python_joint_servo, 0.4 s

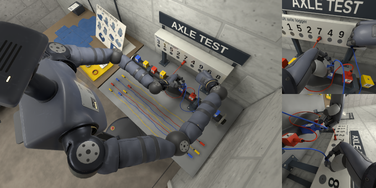R joints 59 19 -58 47 106 -52 -126, 717 -76 229, 65 26 -71, -36 93 1, 2, tips 16 34 124, 16 57 125, 7 45 62, -10 43 56, -22 42 51. L joints 47 13 -83 84 -10 -77 143, 600 -24 181, 54 -42 -73, -69 -72 -10, 1, tips 16 -36 123, 23 -57 125, 7 -45 62, -10 -43 56, -22 -42 51. Torso joints 914. Base. Camera 271 -334 1027, 7 42 -91, 88 -46 -14
right.servo_j([1.031, 0.329, -1.011, 0.813, 1.844, -0.905, -2.206])
right.gripper.move(0.002)
right.move_thumb(0.016, 0.034, 0.124)
right.move_index(0.016, 0.057, 0.125)
right.move_middle(0.007, 0.045, 0.062)
right.move_ring(-0.010, 0.043, 0.056)
right.move_little(-0.022, 0.042, 0.051)
left.servo_j([0.823, 0.219, -1.457, 1.475, -0.178, -1.340, 2.497])
left.gripper.move(0.001)
left.move_thumb(0.016, -0.036, 0.123)
left.move_index(0.023, -0.057, 0.125)
left.move_middle(0.007, -0.045, 0.062)
left.move_ring(-0.010, -0.043, 0.056)
left.move_little(-0.022, -0.042, 0.051)
torso.move(0.914)
base.move(0.000, 0.000, 0.000)

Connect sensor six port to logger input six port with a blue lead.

right.servo_j([1.038, 0.314, -1.008, 0.782, 1.848, -0.909, -2.222])
right.gripper.move(0.000)
right.move_thumb(0.017, 0.055, 0.116)
right.move_index(0.020, 0.037, 0.116)
right.move_ring(-0.010, 0.043, 0.055)
right.move_little(-0.021, 0.042, 0.051)
left.servo_j([0.824, 0.225, -1.454, 1.463, -0.171, -1.328, 2.494])
left.gripper.move(0.000)
left.move_thumb(0.019, -0.058, 0.114)
left.move_index(0.020, -0.035, 0.114)
left.move_ring(-0.010, -0.044, 0.055)
left.move_little(-0.022, -0.042, 0.050)
